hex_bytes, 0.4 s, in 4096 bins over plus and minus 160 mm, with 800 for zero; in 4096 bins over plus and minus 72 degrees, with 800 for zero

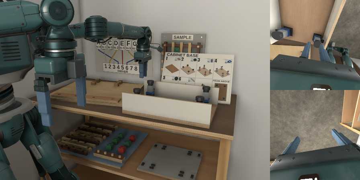R -155 189 484, 0 100 0, 36 0 93, 110. L 41 264 1159, 0 100 0, -43 0 -90, 30. Base. Camera 462, 0 29 96, 100 0 0

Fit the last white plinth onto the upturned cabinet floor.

8008008008008008000003D760671C800800800BA8800800800
